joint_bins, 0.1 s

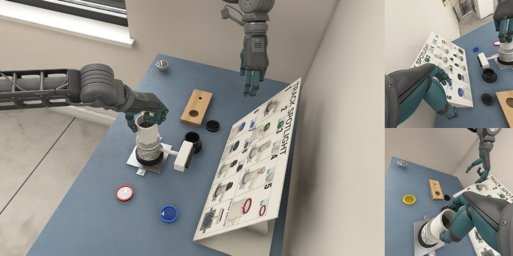R joints 39 43 -59 97 70 -52 -26, 511 -122 152, 0 0 -100, 43 90 0, 52, tips 15 13 124, 24 81 126, 6 80 126, -10 42 56. L joints 48 16 -33 60 54 -68 -36, 679 135 202, -2 3 -100, -62 79 3, 71, tips 15 -4 125, 23 -90 126, 6 -90 126, -10 -40 66. Torso joints 504. Base. Camera 893 -536 788, -32 56 -76, 84 54 4

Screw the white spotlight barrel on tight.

111 119 144 138 85 115 175 100 128 128 128 128 128 128 128 128 128 128 128 128 128 128 128 128 128 128 128 188 128 128 128 128 128 128 128 128 128 128 128 128 128 128 128 128
